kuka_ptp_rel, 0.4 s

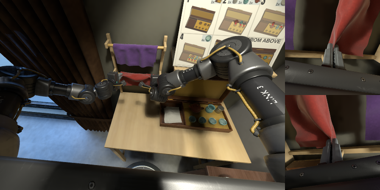R joints 95 2 -131 98 -30 -73 73, 661 -16 279, 94 16 -29, 29 0 96, 2. L joints 79 40 -121 108 32 -54 -6, 665 197 280, 94 -19 -29, -30 1 -95, 2. Torso joints 889. Base. Head 5 52. Camera 125 6 758, 62 5 -78, 8 -100 0

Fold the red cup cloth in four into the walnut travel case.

R: PTP_REL {A1 -0.04, A2 -0.01, A3 -0.03, A4 0.02, A5 0.03, A6 -0.06, A7 0.00}
R: GRIP(5.2)
L: PTP_REL {A1 0.08, A2 -0.21, A3 -0.75, A4 -0.04, A5 1.05, A6 -0.05, A7 -0.33}
L: GRIP(5.1)
